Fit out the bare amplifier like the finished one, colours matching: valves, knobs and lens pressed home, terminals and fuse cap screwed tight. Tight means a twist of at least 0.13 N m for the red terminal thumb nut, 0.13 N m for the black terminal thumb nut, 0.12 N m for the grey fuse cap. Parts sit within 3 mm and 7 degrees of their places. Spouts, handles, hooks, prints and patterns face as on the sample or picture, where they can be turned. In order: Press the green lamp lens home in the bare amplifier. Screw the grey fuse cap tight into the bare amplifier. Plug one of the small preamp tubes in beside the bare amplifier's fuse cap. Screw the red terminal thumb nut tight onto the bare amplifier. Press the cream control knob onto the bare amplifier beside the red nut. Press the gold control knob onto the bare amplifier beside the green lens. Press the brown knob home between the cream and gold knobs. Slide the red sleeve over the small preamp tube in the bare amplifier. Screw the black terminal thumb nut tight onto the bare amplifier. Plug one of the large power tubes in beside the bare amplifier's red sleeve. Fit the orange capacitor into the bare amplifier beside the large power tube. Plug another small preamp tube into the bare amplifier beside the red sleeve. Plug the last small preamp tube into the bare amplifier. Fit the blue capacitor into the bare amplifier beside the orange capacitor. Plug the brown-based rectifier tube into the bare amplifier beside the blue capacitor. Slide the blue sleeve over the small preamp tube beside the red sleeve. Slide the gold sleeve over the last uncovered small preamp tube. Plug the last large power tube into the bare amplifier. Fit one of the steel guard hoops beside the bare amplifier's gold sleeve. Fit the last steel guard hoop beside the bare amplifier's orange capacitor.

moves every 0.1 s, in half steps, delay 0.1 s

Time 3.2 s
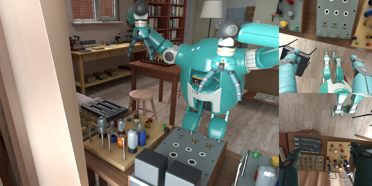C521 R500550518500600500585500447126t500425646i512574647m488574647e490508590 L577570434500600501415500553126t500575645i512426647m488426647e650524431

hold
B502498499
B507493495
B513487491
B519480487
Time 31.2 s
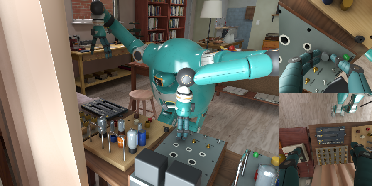C521 R444550531500600500575500433126t500425646i512574647m488574647e447508604 L540612425499600498499502600027t500522646i512479647m488478647e614536418

L498500500500400502500
L498500498500398502500
L500502498502398500500
L500500498500398500500e496496499
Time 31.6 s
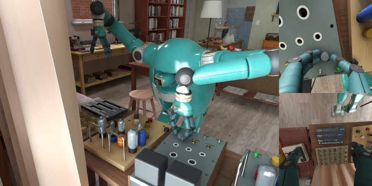C521 R444550531500600500575500433126t500425646i512574647m488574647e447508604 L540612425500600498430501571027t500522646i512479647m488478647e613536418

L500500498500398502500
L500500500500400502500
L500500500500398500500e500494500
L500500498500398500500
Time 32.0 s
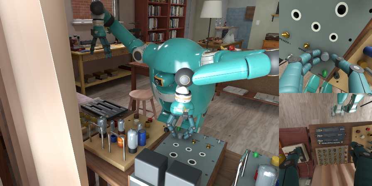C521 R444550531500600500575500433126t500425646i512574647m488574647e447508604 L540612425501600499400501503027t500522646i512479647m488478647e612536417

L500500498500398502500
L502500498500398502500
L502500500500400500500
L500500500500400500500e498494500
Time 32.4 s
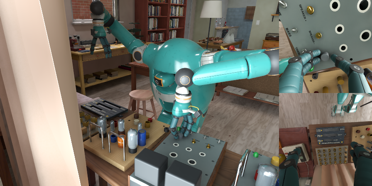C521 R444550531500600500575500433126t500425646i512574647m488574647e447508604 L540612425501600500433501426027t500522646i512479647m488478647e612536418

L500500500500398502500
L502500500500398502500
L502502500502400502500
L502500500502400502500e505494503
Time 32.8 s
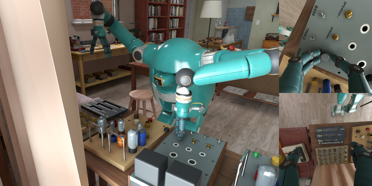C521 R444551531500600500575500433126t500425646i512574647m488574647e447508604 L540612425501600501502501400027t500522646i512479647m488478647e613535418

L502500500500398500500
L500500502500400500500
L500500502500412500500
L500500500500428502500
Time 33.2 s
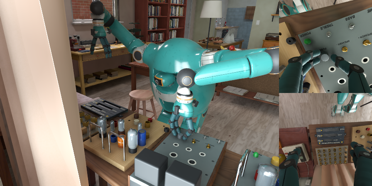C521 R444550531500600500575500433126t500425646i512574647m488574647e447508604 L541612425500600501570501428027t500522646i512479647m488478647e613535418

L500500500500458502500
hold
hold
hold
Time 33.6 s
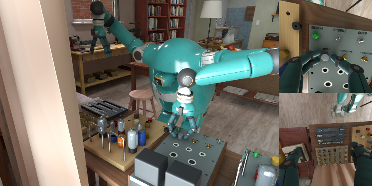C521 R444550531500600500575500433126t500425646i512574647m488574647e447508604 L541612425499600501586502449027t500522646i512479647m488478647e614535418

Lt500494500i500506500m500505500
hold
Lt500494500m500505500
Lt500494500i500506500m500505500
Lt500499500i500506500m500505500
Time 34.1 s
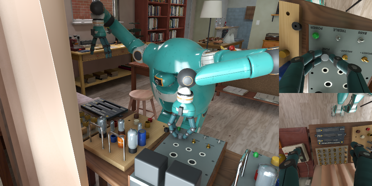C521 R444550531500600500575500433126t500425646i512574647m488574647e447508604 L541612425499600501586502448017t500518646i512484647m488483647e614535418

Lt500500499i500503500m500505500
Li500500499m500503500
Lt500484493i500511495m500509496
Lt500471486i500520491m500517492
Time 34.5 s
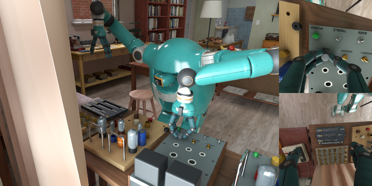C521 R444551531500600500575500433126t500425646i512574647m488574647e447508604 L541612425499600501586502448015t500518646i512485647m488486647e614535418

Lt500470484i500522490m500519490
L500498500500516500500t500474487i500519492m500517492
L498498500500544498500
L498498500500570498500e496496499
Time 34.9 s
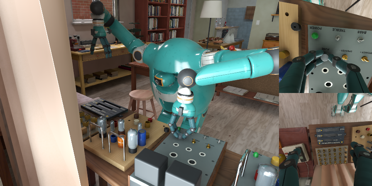C521 R444550531500600500575500433126t500425646i512574647m488574647e447508604 L541612425499600501583502444010t500514645i512487646m488488646e614535418

L498498500500590500500
L500498500500600500500
L500498500500602498500
L500500502500602498500i500520491e496496499
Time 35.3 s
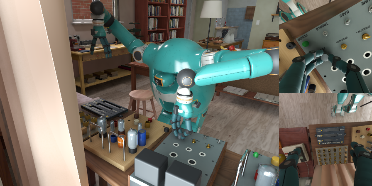C521 R444550531500600500575500433126t500425646i512574647m488574647e447508604 L540612424500600502534502406010t500514645i512487646m488487646e613535418

L500498502498604498500t500473486i500522490m500520491
L500498502498604500500t500470483i500525488m500522489
L500500502500602500500t500467480i500527486m500524487
L502500502500602498500
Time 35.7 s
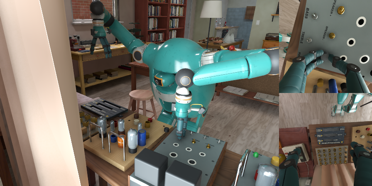C521 R444551531500600500575500433126t500425646i512574647m488574647e447508604 L540612425501600501459501409010t500514645i512487646m488488646e612535418

L502498502500602498500i500526487e500498500
L502498500500602498500
L502498500498604498500
L502498500498604500500
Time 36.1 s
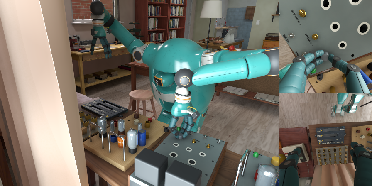C521 R444551531500600500575500433126t500425646i512574647m488574647e447508604 L540612425502600500404502472010t500514645i512487646m488488646e612536417

L504500499500604500500e507496503
L504498499500602498500
L502498498498602498500
L502500498500602500500
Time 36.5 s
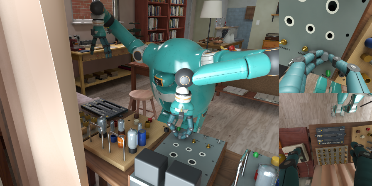C521 R444551531500600500575500433126t500425646i512574647m488574647e447508604 L540612425501600499412502548010t500514645i512487646m488488646e612536417

L503498497500602500500
L503498497498602500500e503498503
L502500498498602498500
L502500498498602498500
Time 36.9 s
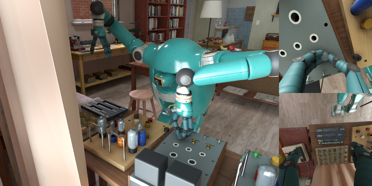C521 R444550531500600500575500433126t500425646i512574647m488574647e447508604 L540612425500600499462501592010t500514645i512487646m488488646e613536418

L501498496500602500500e507496503
L501498496500604500500
L499500496500602500500
L499500496498602498500
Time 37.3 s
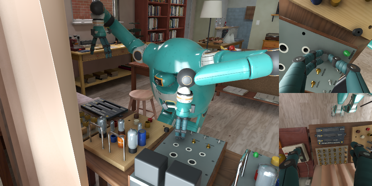C521 R444550531500600500575500433126t500425646i512574647m488574647e447508604 L541612425499600499537501593009t500514645i512487646m488488646e614536418

L499498496498604498500
L500500498500596500500e502496502
L500500498500582500500
L498498498500560500500
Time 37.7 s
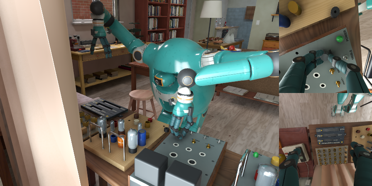C521 R444551531500600500575500433126t500425646i512574647m488574647e447508604 L541612425498600501593501536009t500514645i512487646m488488646e615536418

L498498498500528500500
L500500500500498500500
hold
hold
